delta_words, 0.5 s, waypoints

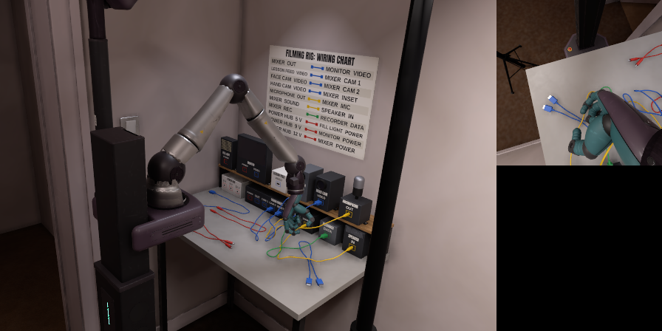R 237 712 1306, 64 70 -31, -75 66 -5, 18, tips 17 24 106, 17 70 107, 6 44 74, -10 40 67, -21 39 60. Base. Camera 858, 2 34 94, 100 -5 0

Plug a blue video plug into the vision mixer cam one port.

R right 34 down 98 near 71 tipaway 1 cw 19 tipleft 40t500500500i500500500m500500499r500500500l500500500 B500500500
